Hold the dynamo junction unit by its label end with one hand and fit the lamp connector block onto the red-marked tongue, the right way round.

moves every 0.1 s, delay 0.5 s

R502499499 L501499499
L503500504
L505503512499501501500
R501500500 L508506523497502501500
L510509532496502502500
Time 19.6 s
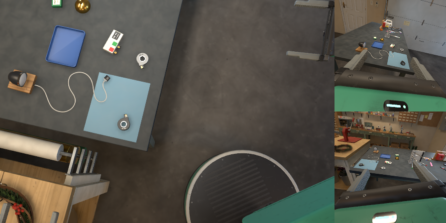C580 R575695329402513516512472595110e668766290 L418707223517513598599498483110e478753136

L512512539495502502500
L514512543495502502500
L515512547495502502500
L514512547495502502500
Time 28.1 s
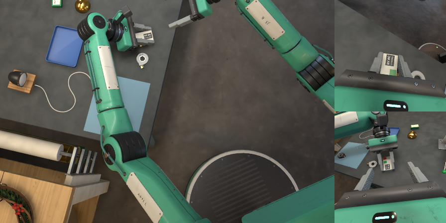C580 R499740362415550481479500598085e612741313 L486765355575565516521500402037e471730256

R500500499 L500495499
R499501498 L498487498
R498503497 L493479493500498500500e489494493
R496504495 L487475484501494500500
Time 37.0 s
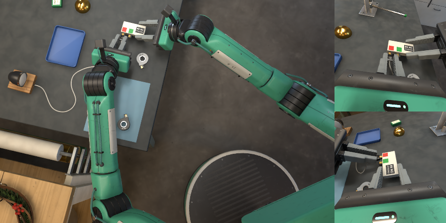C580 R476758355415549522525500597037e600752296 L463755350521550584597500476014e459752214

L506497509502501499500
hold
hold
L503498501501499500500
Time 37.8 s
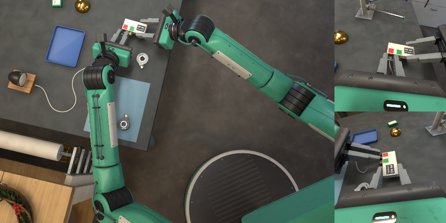C580 R477758357416548525528499596037e600753296 L464755355524549584596500472014e460751219

L500499497
L501499497
hold
hold
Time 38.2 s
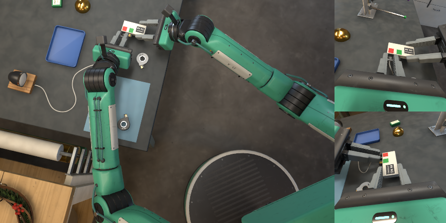C580 R476758355415548522525500597037e600753296 L464755353521549584597500475014e460752217

R502498500501501500500
hold
hold
L501499499499500500510
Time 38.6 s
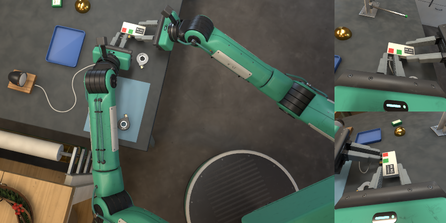C580 R476758355415548521524500597037e600752296 L463755352520550584597501477014e460752216

L501499499499500500508
L501498499500500500500
R501499499 L501498499
L501498498
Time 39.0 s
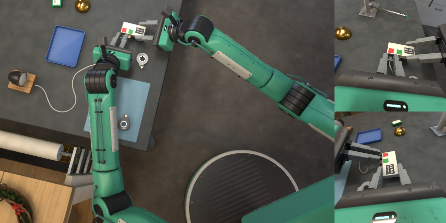C580 R476758355415548521524500597037e600752296 L463755352520550584597501477014e460752216

L500495495
R502499499 L499490490e493496494
R503505499500497500500 L496483481e488493486
R505511499500495500500 L493478472
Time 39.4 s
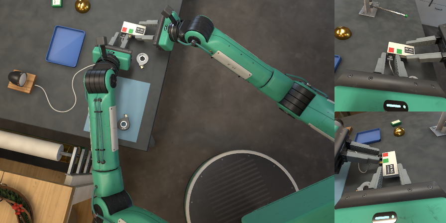C580 R476758355415548522525499597037e600752296 L463755352520550584597501477022e460752216

R506514500500495501500 L491473466
R505515499500495501500 L491472465
R503513499 L492475469
R502508499 L494481476
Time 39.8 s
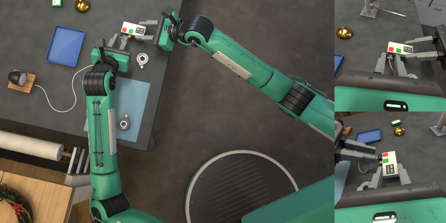C580 R476758355415548521524500597037e600753296 L463752349520550584597501477022e458751214

R502503499 L498489487
L500496495
hold
R502502500500500499500
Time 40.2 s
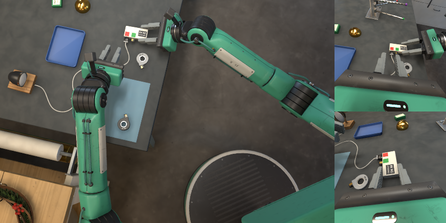C580 R478765355413548515517500599037e603753297 L458741334520550584597501477022e452747203

hold
hold
R501500499500500500519
R502499499
R504493498e499501498
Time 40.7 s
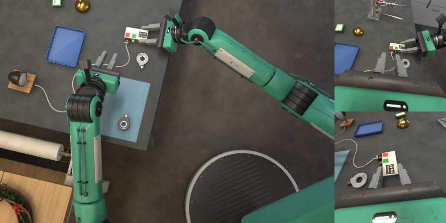C580 R478766355413547515517500599037e603754297 L457738330520550584597501477022e449745197

R507485497
R513475494
R521468492
R528465487
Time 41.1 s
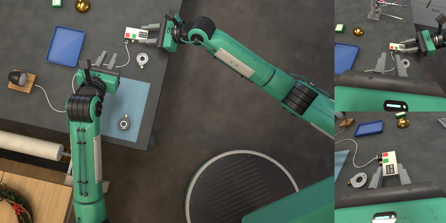C580 R478766355413548514516500599038e603753297 L457738330520550584597501476022e449745197

R531465484
R529469485e516507500
R522475488
R512485494
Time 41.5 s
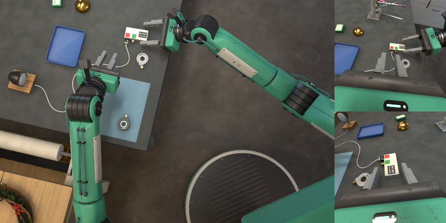C580 R479762354413548514516500599056e605755297 L457738330520550584597501476022e449745197

hold
R501499499
hold
hold
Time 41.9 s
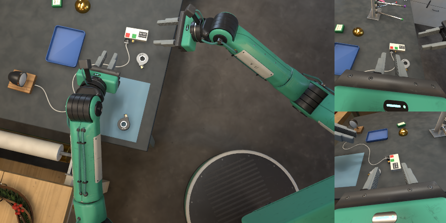C580 R493746348414548515517500599056e614758298 L457738330520550584597501476022e449745197

hold
hold
hold
hold
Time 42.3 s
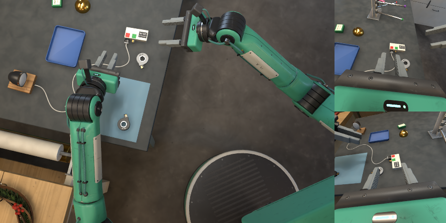C580 R495743347414548515517500599056e615759298 L457738330520550584597501476022e449745197

hold
hold
hold
hold
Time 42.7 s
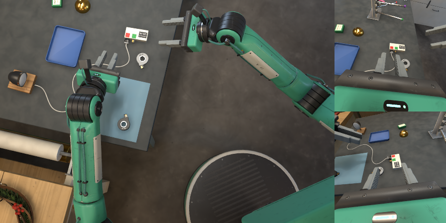C580 R495743346414548515516500599056e615759298 L457738330520550584597501476022e449745197

hold
hold
hold
hold
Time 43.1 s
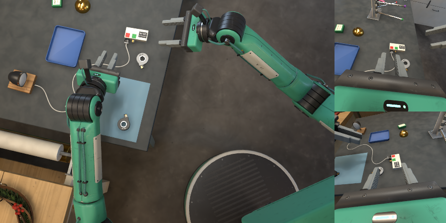C580 R495743346414548515516500599056e615759298 L457738330520550584597501476022e449745197

done
